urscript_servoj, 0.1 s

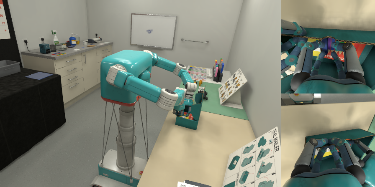R joints 77 24 -84 96 77 -58 46, 394 44 844, 1 34 -94, 75 62 24, 2, tips 0 -9 122, 9 0 123, 0 7 123, -7 0 122. L joints 64 39 -73 96 78 -70 18, 441 95 824, -2 -25 -97, -66 73 -17, 27, tips 0 20 123, 20 0 123, 0 -20 123, -21 0 123. Torso joints 449. Base. Camera 474 -1134 1511, -28 87 -41, 94 33 5
servoj([1.3449, 0.4257, -1.4743, 1.6690, 1.3450, -1.0083, 0.8068]) # right
rq_move(250) # right
set_thumb([0.000, -0.009, 0.122]) # right
set_index([0.009, 0.000, 0.123]) # right
set_middle([0.000, 0.007, 0.123]) # right
set_ring([-0.007, 0.000, 0.122]) # right
servoj([1.1166, 0.6802, -1.2666, 1.6723, 1.3615, -1.2143, 0.3142]) # left
rq_move(201) # left
set_thumb([0.000, 0.020, 0.123]) # left
set_index([0.020, 0.000, 0.123]) # left
set_middle([0.000, -0.020, 0.123]) # left
set_ring([-0.021, 0.000, 0.123]) # left
set_torso([0.449])
set_base([0.000, 0.000, 0.0000])

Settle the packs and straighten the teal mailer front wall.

servoj([1.3453, 0.4263, -1.4738, 1.6698, 1.3455, -1.0086, 0.8073]) # right
rq_move(255) # right
set_thumb([0.000, -0.001, 0.118]) # right
set_index([-0.006, 0.001, 0.114]) # right
set_middle([0.000, -0.010, 0.112]) # right
set_ring([0.008, 0.001, 0.113]) # right
servoj([1.1090, 0.6735, -1.2708, 1.6620, 1.3549, -1.2069, 0.3089]) # left
rq_move(200) # left
set_thumb([0.000, 0.020, 0.124]) # left
set_index([0.020, 0.000, 0.122]) # left
set_base([0.000, 0.000, -0.0001])
